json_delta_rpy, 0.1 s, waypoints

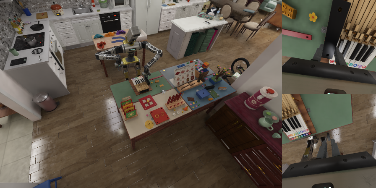R 350 -270 282, 0 0 -100, 0 -100 0, 15. L 435 101 83, 1 1 -100, 7 -100 -1, 36. Base. Camera 1618 -468 1407, -55 23 -80, 36 93 3

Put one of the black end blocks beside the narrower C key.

{"right": {"position": {"x": 0.8, "y": 0.9, "z": -1.1}}, "left": {"position": {"x": 0.0, "y": 0.0, "z": -7.1}, "rotation": {"roll": 0.0, "pitch": 0.0, "yaw": 0.8}, "grip": 0.00}}
